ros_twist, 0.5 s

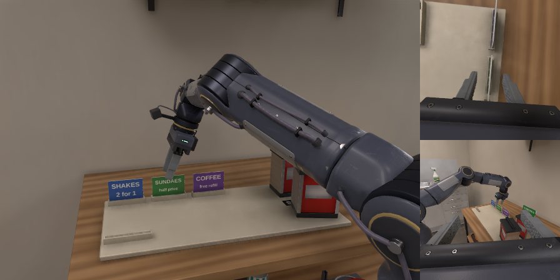R 348 -68 347, 23 97 -7, 97 -22 9, 110. L 585 557 96, -9 34 -93, 97 24 0, 46. Base. Camera -277 451 442, 96 -1 -28, -1 -100 1

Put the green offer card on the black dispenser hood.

right_twist: {linear: {x: -0.001, y: 0.000, z: 0.000}, angular: {x: 0.00, y: 0.00, z: 0.00}}
right_gripper: {position: 0.110}
left_twist: {linear: {x: 0.000, y: 0.001, z: -0.040}, angular: {x: 0.00, y: 0.00, z: -0.01}}
left_gripper: {position: 0.028}
cmd_vel: {linear: {x: 0.000, y: 0.000}, angular: {z: 0.000}}
